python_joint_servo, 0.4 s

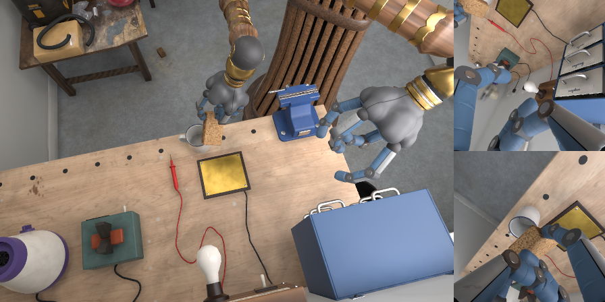R joints 21 18 -57 99 -5 -105 -7, 632 -84 196, 24 -23 -94, 76 65 3, 0, tips 0 32 116, 39 2 187, 0 -8 151, -39 2 186. L joints -43 79 103 124 -35 -104 -128, 681 266 446, 55 -37 -74, -45 62 -65, 0, tips 0 -35 117, 53 0 179, 0 3 155, -52 0 179. Torso joints 696. Camera 991 217 1047, -30 -22 -93, -54 84 -3
right.servo_j([0.371, 0.309, -0.995, 1.726, -0.083, -1.829, -0.118])
right.gripper.move(0.000)
right.move_thumb(0.000, 0.032, 0.116)
right.move_index(0.039, 0.002, 0.187)
right.move_middle(0.000, -0.008, 0.151)
right.move_ring(-0.039, 0.002, 0.186)
left.servo_j([-0.759, 1.375, 1.790, 2.166, -0.616, -1.819, -2.232])
left.gripper.move(0.000)
left.move_thumb(0.000, -0.035, 0.117)
left.move_index(0.053, 0.000, 0.179)
left.move_middle(0.000, 0.003, 0.155)
left.move_ring(-0.052, 0.000, 0.179)
torso.move(0.696)

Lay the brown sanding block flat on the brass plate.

right.servo_j([0.256, 0.357, -0.868, 1.619, 0.025, -1.794, 0.184])
right.move_thumb(0.000, 0.033, 0.118)
right.move_index(0.033, 0.002, 0.185)
right.move_middle(0.000, -0.013, 0.146)
right.move_ring(-0.033, 0.002, 0.185)
left.servo_j([-0.758, 1.375, 1.790, 2.166, -0.616, -1.820, -2.232])
left.gripper.move(0.001)
left.move_thumb(0.000, -0.035, 0.122)
left.move_middle(0.000, 0.008, 0.152)
